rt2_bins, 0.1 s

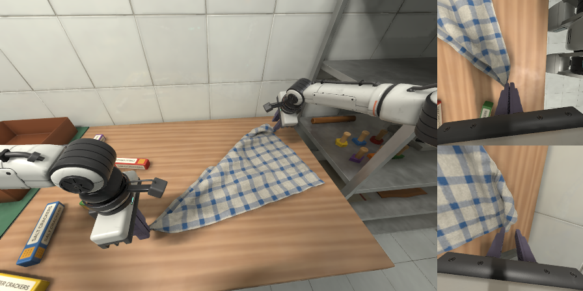R 730 -333 66, 53 -12 -84, 84 -4 54, 28. L 320 162 62, 0 0 -100, -100 -10 0, 2. Base. Head -6 43. Camera 153 -9 498, 73 -8 -68, -11 -99 0

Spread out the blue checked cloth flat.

0 116 125 135 127 135 130 181 128 128 128 128 128 128 255 128 128 128 128 128
